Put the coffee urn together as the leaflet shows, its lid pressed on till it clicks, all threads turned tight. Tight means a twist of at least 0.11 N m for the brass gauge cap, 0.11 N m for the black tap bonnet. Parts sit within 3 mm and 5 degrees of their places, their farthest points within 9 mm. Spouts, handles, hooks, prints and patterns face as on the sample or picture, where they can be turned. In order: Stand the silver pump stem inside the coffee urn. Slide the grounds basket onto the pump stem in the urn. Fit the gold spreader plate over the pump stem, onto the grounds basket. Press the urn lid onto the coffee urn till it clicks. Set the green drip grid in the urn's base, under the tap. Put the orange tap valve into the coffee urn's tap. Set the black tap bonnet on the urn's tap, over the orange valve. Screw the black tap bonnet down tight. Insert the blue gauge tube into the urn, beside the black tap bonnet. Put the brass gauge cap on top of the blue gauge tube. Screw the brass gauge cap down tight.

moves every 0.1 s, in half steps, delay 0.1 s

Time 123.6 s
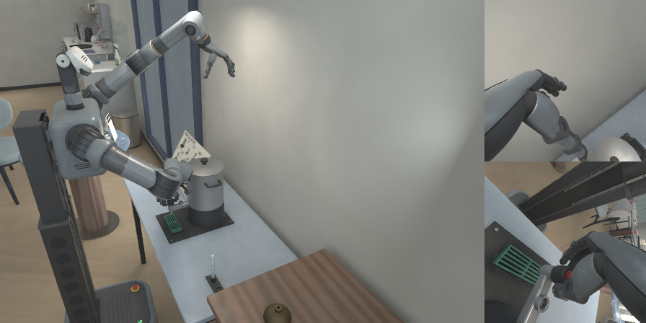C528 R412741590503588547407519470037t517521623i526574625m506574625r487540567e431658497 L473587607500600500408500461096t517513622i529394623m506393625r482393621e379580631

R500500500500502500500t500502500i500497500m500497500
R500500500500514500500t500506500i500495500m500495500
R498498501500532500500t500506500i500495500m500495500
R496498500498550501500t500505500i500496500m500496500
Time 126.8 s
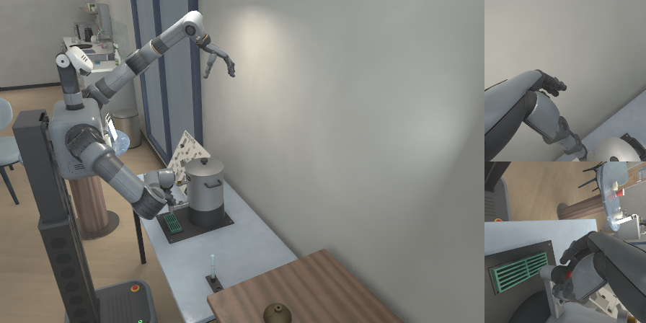C528 R412741590536588530414520546038t517520624i526574625m506574625r487540566e421668482 L473587607500600500408500461096t517513622i529394623m506393625r482393621e379580631

R505498498500428500500t500503500i500497500m500496500
R505500498500428500500t500505500i500495500m500494500
R504498498498428501500t500505500i500495500m500494500
R503498501498440501500t500505500i500495500
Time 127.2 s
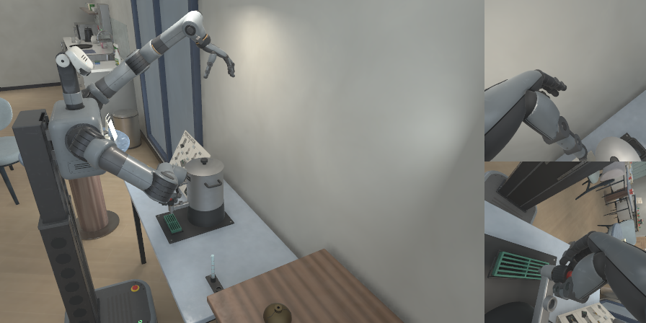C528 R412741590516588544402520496031t517523624i526571625m506570625r487540566e430657490 L473587607500600500408500461096t517513622i529394623m506393625r482393621e379580631

R501498502499460503500t501510498i500495499m500495498r500500499
R498498501501492502500t501522494i499491498m500490496r500500497
R496498502500522500500t502524492i499490497m500490495
R495500502497548499500t501520494i499491497m500491496r500500497
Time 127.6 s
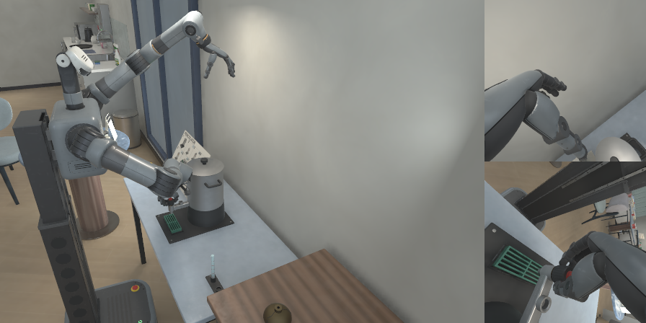C528 R412741590506588546404519477027t517525624i526569625m506568625r487540565e432656496 L473587607500600500408500461096t517513622i529394623m506393625r482393621e379580631

R493500503497566499500i499490498m500490497r500500497
R493500503500572500500t501518495i499490498r500500497
R493500503502572499500r500500497
R493500505502572499500t501517496i499491498m500491497r500500497
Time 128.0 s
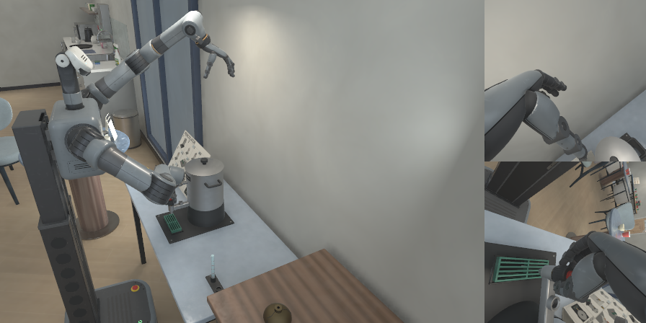C528 R412741590527589537405519523027t517525623i526569625m506568625r487540561e429658489 L473587606500600500408500461096t517513622i529394623m506393625r482393621e379580631

R494500507500572500500t501516496i499492498m500492497
R496500506500572500500t500515496r500501498
R497500508502574499500t500514497i500493499m500493498
R499500507501574497500i500494499m500494498r500501499
